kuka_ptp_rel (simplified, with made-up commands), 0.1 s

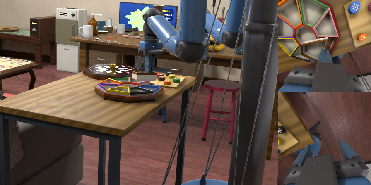R joints 34 -1 110 0 -109 -34, 366 -409 87, 0 0 -100, 0 -100 0, 94. L joints -27 -11 123 0 -112 9, 327 90 101, 0 0 -100, -31 -95 -1, 3. Torso joints 681. Base. Camera -706 1531 480, 58 -77 -26, -79 -61 5

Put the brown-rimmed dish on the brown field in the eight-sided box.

L: PTP_REL {A1 -1.57, A2 0.40, A3 -0.34, A4 0.10, A5 0.00, A6 -0.94}
L: GRIP(0.5)
